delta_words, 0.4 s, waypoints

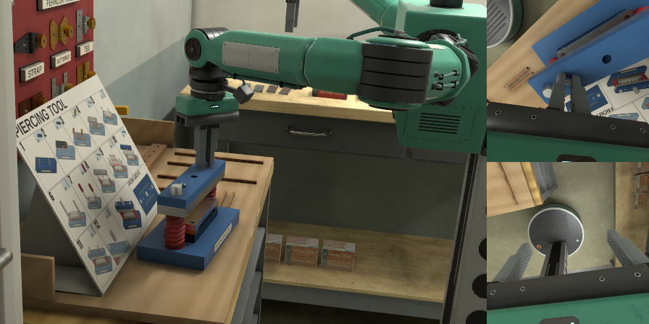R 140 225 1873, 0 100 0, 16 1 99, 110. L -46 409 1265, 0 100 0, -82 0 -57, 8. Base. Camera 566, 2 31 95, 100 -6 0

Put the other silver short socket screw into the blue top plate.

R right 0 tipaway 0 L away 1 cw 50 close 8 B500500500
